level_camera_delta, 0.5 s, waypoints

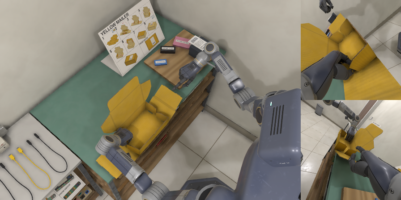R 184 1142 810, -21 97 -13, -80 -25 -55, 0, tips 36 83 86, 27 143 97, 5 40 64, -10 37 59, -21 38 55. L -127 1242 516, -7 100 7, -60 2 -80, 0, tips 15 -46 122, 21 -59 124, 4 -59 124, -12 -59 121, -28 -60 109. Base. Camera 2039, 0 85 53, 100 0 0

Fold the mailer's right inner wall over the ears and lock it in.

R512514540502474495500t500501500i501501500m500499501r500500500l500500501 L501511497499500500500t502491497i500503500m500501500r499500499l501499500 B500500500
